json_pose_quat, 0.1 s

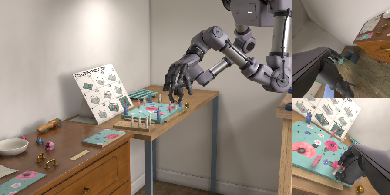R 238 -504 70, 5 -6 -100, 64 -76 8, 24, tips 14 28 124, 22 66 125, 5 66 125, -11 40 63, -27 39 55. L 466 288 316, 12 34 -93, -88 -40 -26, 96, tips 15 12 123, 26 -105 124, 5 -106 125, -16 -106 122, -40 -102 103. Base. Camera 866 1571 604, -21 -95 -23, -98 22 -1
{"right": {"position": [0.238, -0.504, 0.070], "rotation": [0.039, 0.938, 0.344, 0.012], "gripper": 0.024, "thumb": [0.014, 0.028, 0.124], "index": [0.022, 0.066, 0.125], "middle": [0.005, 0.066, 0.125], "ring": [-0.011, 0.040, 0.063], "little": [-0.027, 0.039, 0.055]}, "left": {"position": [0.466, 0.288, 0.316], "rotation": [0.177, -0.837, 0.517, 0.038], "gripper": 0.096, "thumb": [0.015, 0.012, 0.123], "index": [0.026, -0.105, 0.124], "middle": [0.005, -0.106, 0.125], "ring": [-0.016, -0.106, 0.122], "little": [-0.040, -0.102, 0.103]}, "base": [0.000, 0.000, 0.000]}

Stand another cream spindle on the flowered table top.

{"right": {"position": [0.238, -0.504, 0.086], "rotation": [0.038, 0.929, 0.367, 0.013], "thumb": [0.014, 0.027, 0.124], "index": [0.023, 0.066, 0.125], "ring": [-0.012, 0.040, 0.065], "little": [-0.028, 0.038, 0.058]}}
